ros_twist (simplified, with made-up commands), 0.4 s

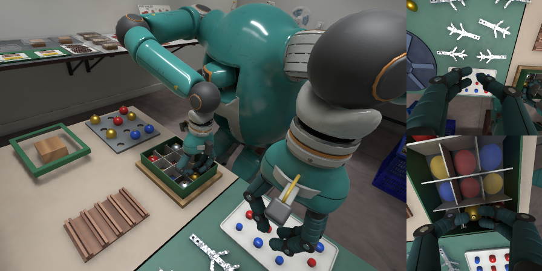R 336 163 42, 2 -1 -100, -100 -8 -2, 13, tips 0 -16 130, 12 14 130, -12 15 131. L 403 441 208, 0 0 -100, 21 -98 0, 7, tips 0 13 146, 12 -12 147, -12 -12 146. Base. Camera 601 502 478, -52 -63 -58, -81 58 10

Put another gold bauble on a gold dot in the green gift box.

right_twist: {linear: {x: 0.008, y: -0.017, z: 0.076}, angular: {x: 0.00, y: 0.00, z: -0.07}}
right_gripper: {position: 0.013}
right_thumb: {thumb_x: 0.000, thumb_y: 0.000, thumb_z: 0.000}
right_index: {index_x: 0.000, index_y: 0.000, index_z: 0.000}
right_middle: {middle_x: 0.000, middle_y: 0.000, middle_z: 0.000}
left_twist: {linear: {x: 0.000, y: 0.000, z: 0.000}, angular: {x: 0.00, y: 0.00, z: 0.00}}
left_gripper: {position: 0.007}
left_thumb: {thumb_x: 0.000, thumb_y: 0.000, thumb_z: 0.000}
left_index: {index_x: 0.000, index_y: 0.000, index_z: 0.000}
left_middle: {middle_x: 0.000, middle_y: 0.000, middle_z: 0.000}
cmd_vel: {linear: {x: 0.000, y: 0.000}, angular: {z: 0.000}}
